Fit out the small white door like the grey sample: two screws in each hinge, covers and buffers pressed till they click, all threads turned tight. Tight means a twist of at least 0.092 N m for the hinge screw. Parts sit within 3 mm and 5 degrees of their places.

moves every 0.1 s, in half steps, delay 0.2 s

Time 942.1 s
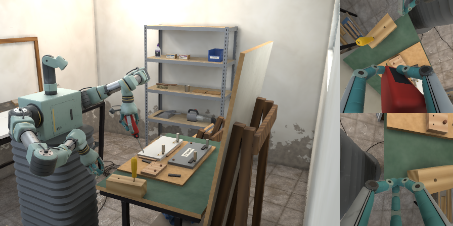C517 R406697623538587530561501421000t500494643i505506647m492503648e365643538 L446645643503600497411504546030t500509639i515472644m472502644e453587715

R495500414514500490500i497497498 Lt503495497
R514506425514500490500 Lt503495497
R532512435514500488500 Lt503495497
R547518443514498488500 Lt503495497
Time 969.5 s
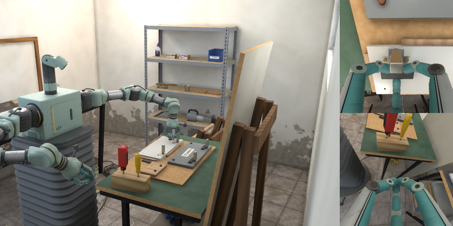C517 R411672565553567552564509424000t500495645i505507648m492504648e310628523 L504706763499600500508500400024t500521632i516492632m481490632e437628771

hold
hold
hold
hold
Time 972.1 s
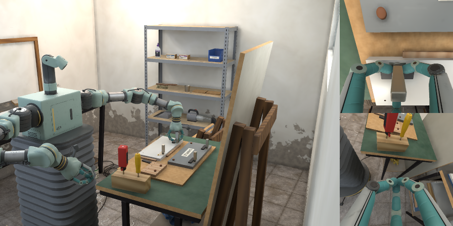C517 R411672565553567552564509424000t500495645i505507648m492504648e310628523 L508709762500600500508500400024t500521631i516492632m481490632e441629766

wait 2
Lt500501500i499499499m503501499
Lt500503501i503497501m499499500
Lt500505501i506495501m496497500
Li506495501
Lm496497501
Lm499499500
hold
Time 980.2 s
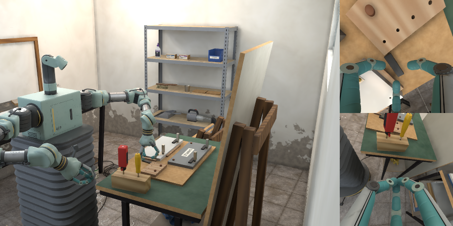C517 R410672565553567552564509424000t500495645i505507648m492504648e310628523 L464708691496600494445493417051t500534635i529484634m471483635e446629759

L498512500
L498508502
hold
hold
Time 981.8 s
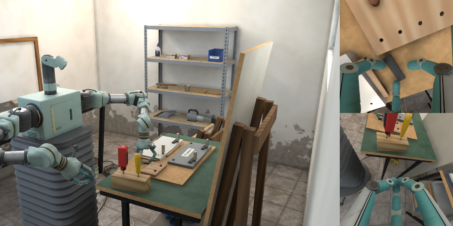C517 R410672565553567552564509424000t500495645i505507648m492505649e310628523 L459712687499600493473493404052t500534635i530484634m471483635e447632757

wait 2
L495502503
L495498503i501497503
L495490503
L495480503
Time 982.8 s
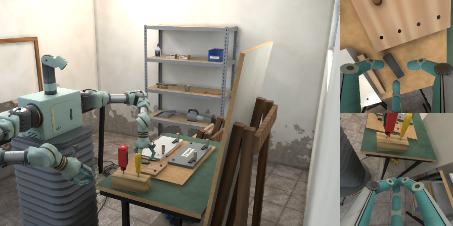C517 R411672565553567552564509424000t500495645i505507648m492505649e310628523 L459708687499600493477493403053t500534635i531480638m471483635e447631758

Li499502498
hold
hold
hold
hold
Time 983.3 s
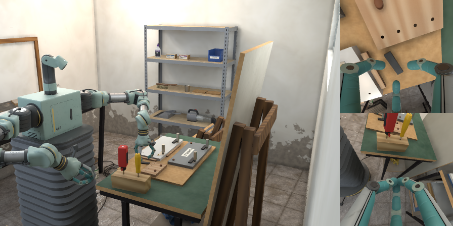C517 R410672565553567552564509424000t500495645i505507648m492505649e310628523 L459706687499600493477493403052t500534635i529483635m471483635e447630758

hold
L498494500500496500500t500495498i496502498m504503498
L498490500500494500500
L498488500500486502500i496502498
L498488502502478502500m502501499
Ri495496497 L498490502502466502500t500501500
L498494500502458502500i497502499m504502498
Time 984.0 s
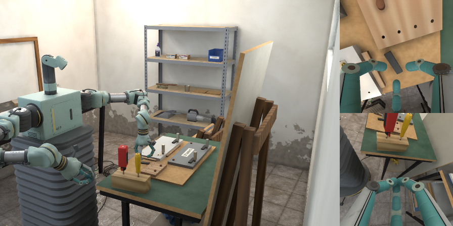C517 R410672565553567552564509424000t500495645i505507648m492505649e310628523 L458705687498600493482493402043t500529633i525485633m474486633e447630758

L498498500502454502500t500500499i500501500m501500500
L498498500502454502500t500498500e506498489
L500498500502454500500i501499501
L500498498502452500500t500499500
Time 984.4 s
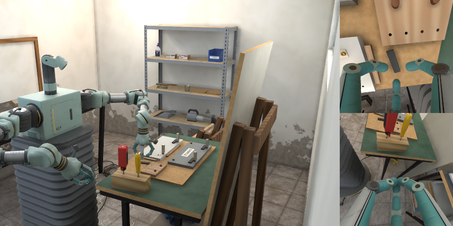C517 R410672565553567552564509424000t500495645i505507648m492505649e310628523 L458704687498600494506494400040t500530632i524487632m476486632e447630758

L498500500502452502500i500499500
L498500500502452502500
L498500500502452502500
L498498498502452502500
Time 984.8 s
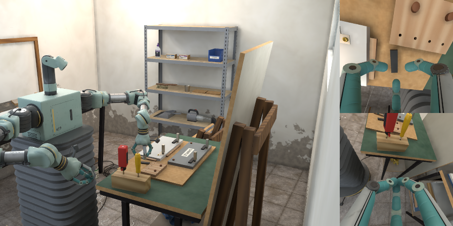C517 R410672565553567552564509424000t500495645i505507648m492505649e310629523 L459704686499600495535496406040t500528632i524486633m476486633e447631757

L498498500502452502500
L498498500502452500500
L498500500502452500500
L498500500502454500500
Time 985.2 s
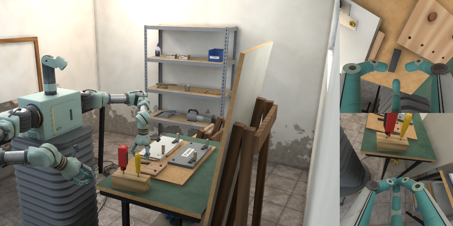C517 R410672565553567552564509424000t500495645i505507648m492505649e310629523 L459705686499600496560497420040t500528632i524486633m476486633e447632757

L500500500502454502500
L500498500502452502500
L498498500502452500500
L498498500502452500500
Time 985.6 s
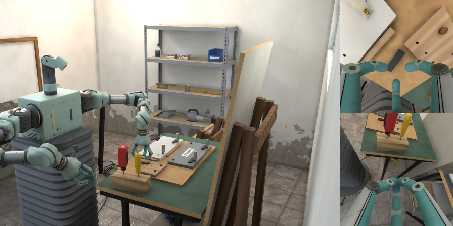C517 R410672565553567552564509424000t500495645i505507648m492505649e310629523 L459705686499600497580499441040t500528632i524486633m476486633e447634756

L498500500502452500500
L498500500502452500500
Rt500501500 L498498498502452500500
L498498498502454500500
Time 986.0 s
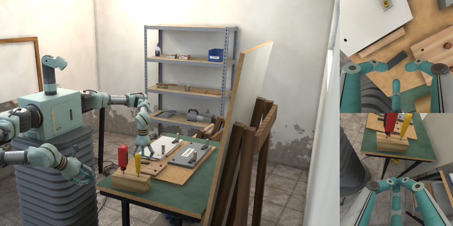C517 R410672565553567552564509424000t500495645i505507648m492505649e310629523 L459705686500600498594500467040t500528632i524486633m476486633e448635756

L500498500502454500500
L500498500502452500500
L498500500502452500500
L498502500502454500500
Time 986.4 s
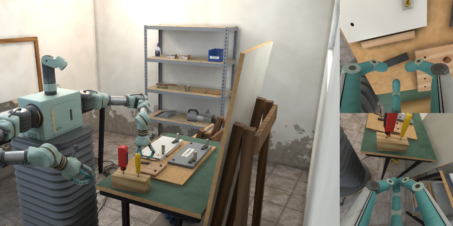C517 R410672565553567552564509424000t500495645i505507648m492505649e310629523 L459705685500600499600500495040t500528632i524486633m476486633e448637755

L498506500500462500500
L500506500500470498500
L498508500500480500500
L498506502500488500500
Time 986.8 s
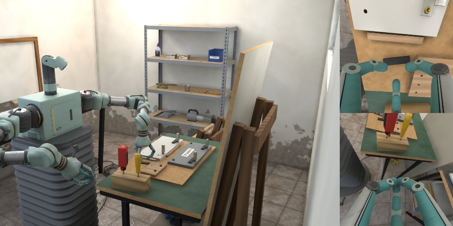C517 R410672565553567552564509424000t500495645i505507648m492505649e310629523 L459706685500600500598500521040t500528632i524486633m476486633e448639754

L498504502
hold
hold
hold
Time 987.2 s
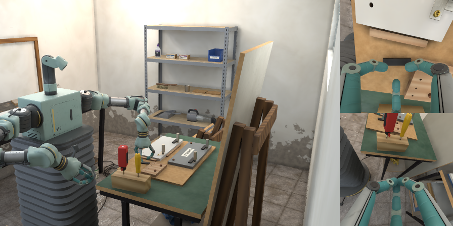C517 R410672565553567552564509424000t500495645i505507648m492505649e310629523 L459707685500600500596500529040t500528632i524486633m476486633e448640754

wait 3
L501502506
L502506513
L505514519
L504520521
L503524517
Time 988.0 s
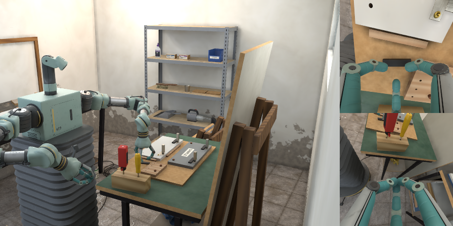C517 R410672565553567552564509424000t500495645i505507648m492505649e310629523 L459708686500600500596500528040t500528632i524486633m476486633e447640755

L502524511
L499522506
L500520502
hold
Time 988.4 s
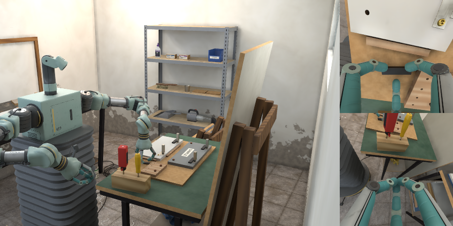C517 R410672565553567552564509424000t500495645i505507648m492505649e310629523 L460713689500600500596500528040t500528632i524486633m476486633e446642757

L498504500
hold
Lt500495500i496502500m504503500
Li496502501
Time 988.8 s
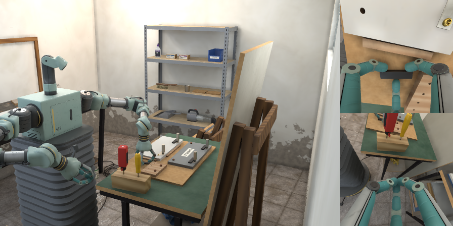C517 R410672565553567552564509424000t500495645i505507648m492505649e310629523 L460714688500600500596500528040t500528632i524486632m476486632e446642757

hold
Lt500497501i497502501m503502501
Li497502501m503502501
Lt500497501i496502501
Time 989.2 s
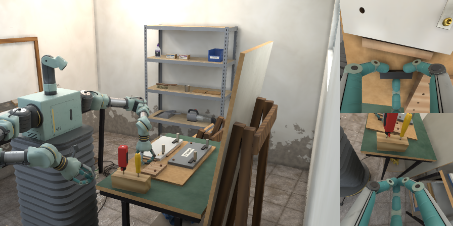C517 R410672565553567552564509424000t500495645i505507648m492505649e310629523 L460714688500600500596500528031t500524632i521488632m480488632e446642756

Lt500497500m499500500
Lt500500499i498501499m502501499
Lt500499498i497502497m505503497
hold
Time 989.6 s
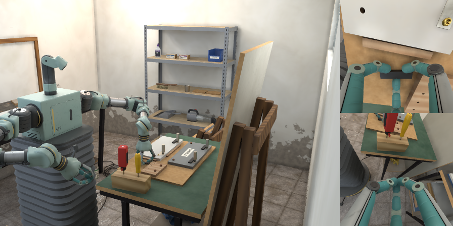C517 R410672565553567552564509424000t500495645i505507648m492505649e310629523 L460714688500600500596500528027t500521632i518489632m481489632e446642756

Lt500498499i496502498m506503498
Rt500501499 Li496501499
hold
hold
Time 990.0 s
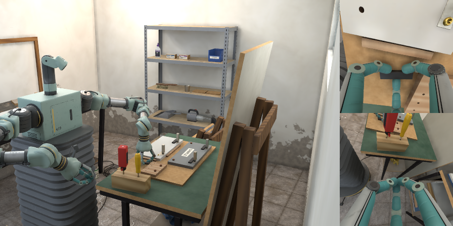C517 R410672565553567552564509424000t500495645i505507648m492505649e310629523 L460715688500600500596500528025t500521631i518491631m482490631e446642756

L497494504
Rt500501500 L497490504
L498484502
L498480502m505503498
L500480502500502500500
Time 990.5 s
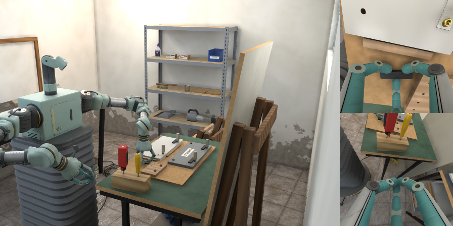C517 R411672565553567552564509424000t500495645i505507648m492505649e310629523 L460714689500600500596500528025t500521632i518491632m482490632e446642757

L499480504500504500500
L503480507500512500500
L504480511500518500500
L509480516500528500500
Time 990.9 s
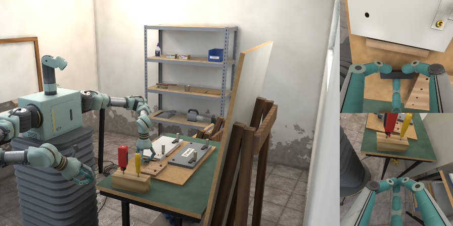C517 R410672565553567552564509424000t500495645i505507648m492505649e310629523 L460710689500600500597500526025t500521632i518491632m482490632e446640757

L511480518500536500500m505503497
L513482521500542500500
L512484523500544498500
L514486525500544498500
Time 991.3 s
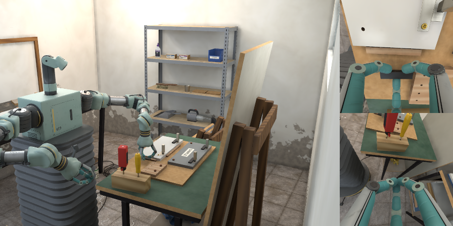C517 R410672565553567552564509424000t500495645i505507648m492505649e310629523 L462707692500600500600500506025t500521632i518491632m482490632e445637759

L514488525500544500500i496500499
L514488523500546500500e496478509
L514488523500546500500
Ri496496497 L512486523500546500500
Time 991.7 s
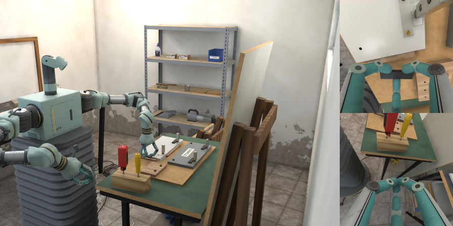C517 R410672565553567552564509424000t500495645i505507648m492505649e310629523 L465705696500600500598500479025t500521632i518491632m482490632e443634762

L514488525500544500500
L514488525500544500500
L514490525500544500500
L514490525500546498500
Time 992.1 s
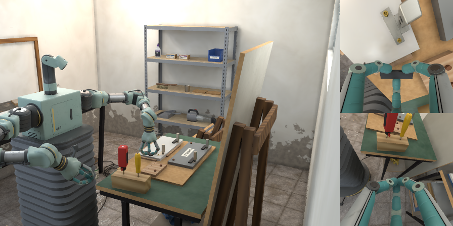C517 R410672565553567552564509424000t500495645i505507648m492505649e310628523 L468704700500600500589500454025t500521632i517491632m482490632e442631764

L514492525500546498500
L514496525500546500500
L514498525500544500500
L514500525500544500500
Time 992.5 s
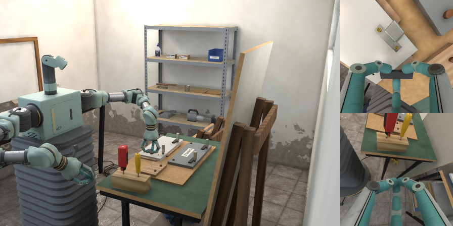C517 R410672565553567552564509424000t500495645i505507648m492505649e310628523 L470703704500600500572500431025t500521632i517491632m482490632e441630767

L514500525500544500500
L514500525500546500500
L514500525500546500500
L514500525500546500500
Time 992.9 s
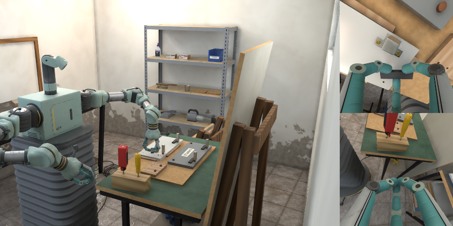C517 R410672565553567552564509424000t500495645i505507648m492505649e310628523 L473703708500600500551500414025t500521632i517491632m482490632e439629768

L514500523500544500500
L518502522500542498500
L523506518500540498500
L526512511500534500500
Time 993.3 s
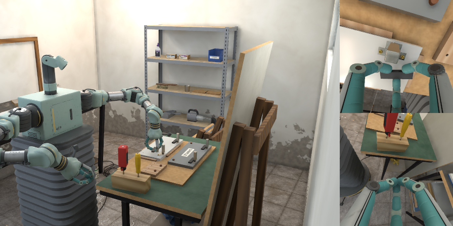C517 R410672565553567552564509424000t500495645i505507648m492505649e310628523 L476704712500600500526500403025t500521632i517491632m482490632e438628770

L528514503500526500500
L525516496
Ri495496497 L521514496500508498500i496499498
L511508496
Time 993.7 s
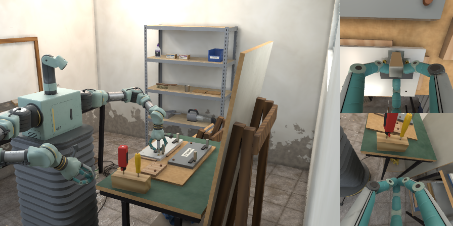C517 R411672565553567552564509424000t500495645i505507648m492505649e310628523 L481706713500600500509500400025t500521632i517491632m482490632e440629768

hold
Li497501498
hold
hold
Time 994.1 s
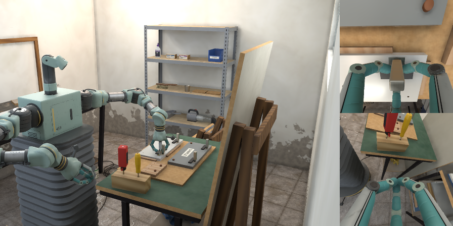C517 R411672565553567552564509424000t500495645i505507648m492505649e310628523 L483708713500600500508500400025t500521632i517491632m482490632e441630767

hold
hold
hold
L500500500
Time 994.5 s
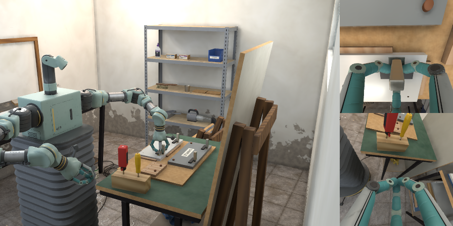C517 R411672565553567552564509424000t500495645i505507648m492505649e310628523 L483708713500600500508500400025t500521632i517492631m482490632e441630767

L504500501500498500500
L506500499
L509500497
L507502497
L504504499
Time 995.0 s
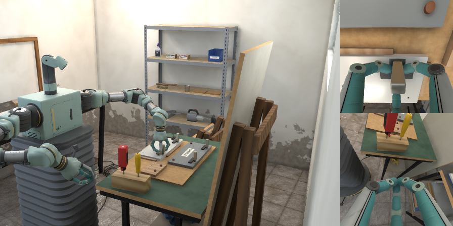C517 R410672565553567552564509424000t500495645i505507648m492505649e310628523 L484708713500600500509500400025t500521632i517492631m482490632e441630766

L500504500
L498504500
Li497499499m505502498
hold
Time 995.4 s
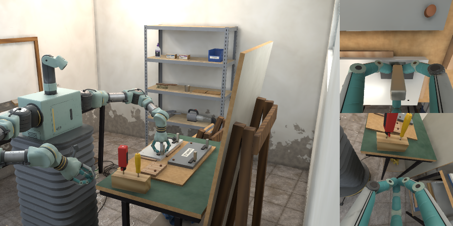C517 R410672565553567552564509424000t500495645i505507648m492505649e310628523 L485709712500600500509500400025t500521631i517492631m482490632e442630765

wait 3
Lt500499500i498500500m503501499
Lt500500501i499500500m501500500
Lt500502500i501499500m499499500
Lt500503500i503498500m497499500
Lt500504500i503498500m497498500
Lt500503500
hold
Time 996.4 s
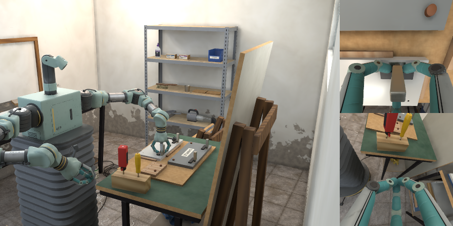C517 R411672565553567552564509424000t500495645i505507648m492505649e310628523 L485710712500600500509500400030t500524632i520490631m479489632e442631765

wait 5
L498494502
L498488502
L498480500i501499500
L498476500i501498501
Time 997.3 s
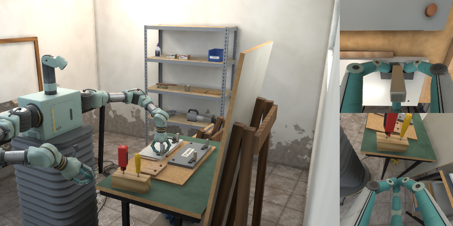C517 R411672565553567552564509424000t500495645i505507648m492505649e310628523 L485709712500600500509500400033t500525632i521490632m478488632e442630765

L496478501t500500501m499499500
L487484504500502502500i501498501
L481492507t500500501
L476498508
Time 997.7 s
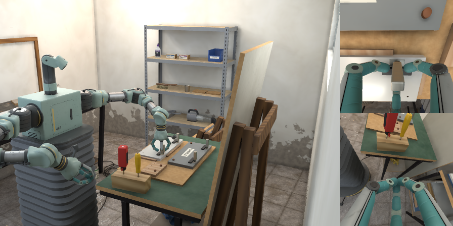C517 R410672565553567552564509424000t500495645i505507648m492505649e310628523 L484706712500600500509500400034t500526632i521488632m478487632e441629766

L478504508
L484508507
L491514504
L498518502
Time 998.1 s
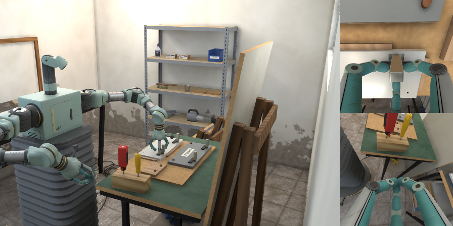C517 R410672565553567552564509424000t500495645i505507648m492505649e310628523 L481706714500600500508500400035t500526633i522487633m477487632e439629768

L498520500
L498528502t500501501i501500501
L497532504
L497538504
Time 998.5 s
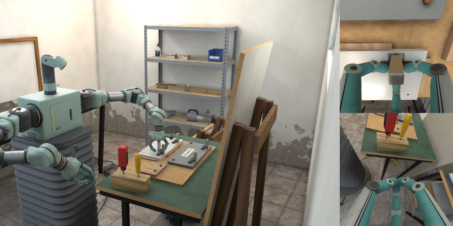C517 R410672565553567552564509424000t500495645i505507648m492505649e310628523 L481708713501600499508499400035t500525631i522486631m477487632e440630768

L497538506t500501502i501502502m502501499
L497538506t500499502i498504502m505503498
Li498504502
hold
